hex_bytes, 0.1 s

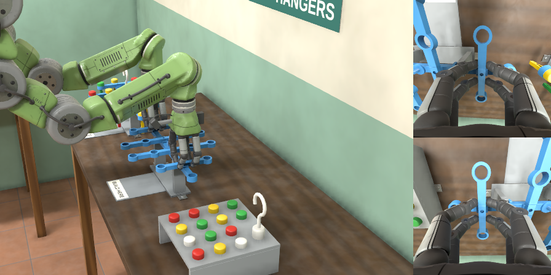R -60 642 1258, 0 100 0, -39 0 92, 11, tips 19 -14 145, 18 14 145, -18 14 145, -18 -14 146. L -163 641 1498, 1 100 -4, -39 4 92, 11, tips 18 13 144, 18 -14 146, -18 -14 146, -18 13 145. Base. Camera 1584, 0 41 91, 100 0 0

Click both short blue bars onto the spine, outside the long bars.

7FF8007D9800800800E298007DC80680082F8048008298078007D18047FD7FE7D6800800800E228008288058007D08048007D680680082E804800800800
